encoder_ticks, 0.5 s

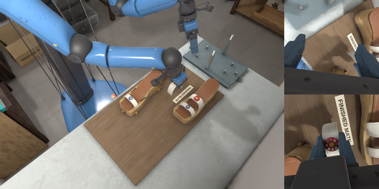R joints -30 30 64 14 -81 -46, 563 120 93, 8 32 -94, 97 -26 0, 27. L joints 8 9 114 0 -103 -149, 532 279 191, 34 5 -94, 60 -78 18, 94. Torso joints 747. Camera 725 -377 809, -30 43 -85, 81 58 1
1711,2392,2779,2204,1126,1528,27,2140,2150,3346,2049,875,354,94,747

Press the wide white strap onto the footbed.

1684,2319,3036,2108,995,1878,0,2140,2151,3346,2049,875,354,94,747
